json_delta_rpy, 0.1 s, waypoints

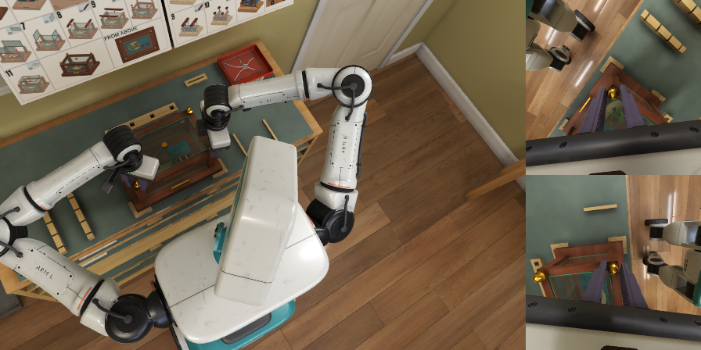R 394 -108 170, -1 0 -100, -98 18 1, 26. L 377 122 170, 0 0 -100, 65 76 0, 26. Base. Camera -20 146 1237, 24 -30 -92, -45 -87 17

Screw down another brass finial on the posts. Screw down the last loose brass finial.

{"right": {"position": {"x": 0.3, "y": 0.4, "z": 0.0}, "rotation": {"roll": 0.3, "pitch": -0.1, "yaw": 22.3}}, "left": {"position": {"x": 0.1, "y": -0.1, "z": 1.1}, "rotation": {"roll": 0.0, "pitch": 0.0, "yaw": 22.2}}}
